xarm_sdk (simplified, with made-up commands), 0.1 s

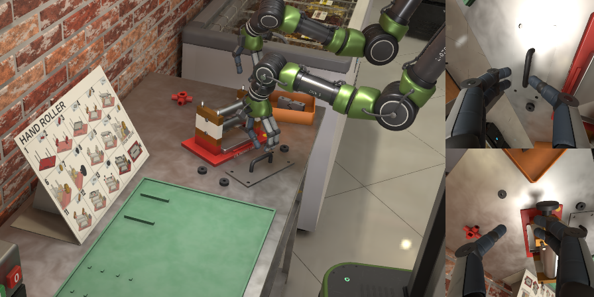R 600 -196 1011, 0 1 -100, -74 67 0, 45, tips 0 -31 145, 12 31 146, -12 31 146. L 522 75 922, -26 22 -94, 72 -61 -34, 28, tips 0 23 145, 12 -22 146, -12 -22 146. Base. Camera 533 1580 1859, 6 -84 -54, -99 -11 7
right.set_servo_cartesian([599.9, -195.9, 1011.2, 179.9, 0.4, -131.9])
right.set_gripper_position(303)
right.move_thumb(0.0, -31.2, 145.3)
right.move_index(11.5, 30.9, 146.4)
right.move_middle(-11.5, 30.8, 146.3)
left.set_servo_cartesian([521.6, 74.6, 922.3, -160.1, -0.1, 49.5])
left.set_gripper_position(191)
left.move_thumb(0.0, 23.2, 145.3)
left.move_index(11.5, -22.1, 146.4)
left.move_middle(-11.5, -22.2, 146.3)
base.move(0.0, 0.0, 0.0)

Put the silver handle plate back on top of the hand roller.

right.set_servo_cartesian([607.4, -234.7, 948.5, 180.1, 0.4, -131.1])
right.set_gripper_position(265)
right.move_thumb(0.0, -28.5, 145.3)
right.move_index(11.5, 28.3, 146.4)
right.move_middle(-11.5, 28.0, 146.3)
left.set_servo_cartesian([522.3, 74.5, 922.0, -160.2, -0.1, 49.5])
left.set_gripper_position(195)
left.move_thumb(0.0, 23.2, 145.0)
left.move_index(11.5, -22.7, 146.5)
left.move_middle(-11.5, -22.3, 146.3)
base.move(0.1, 0.1, 0.0)
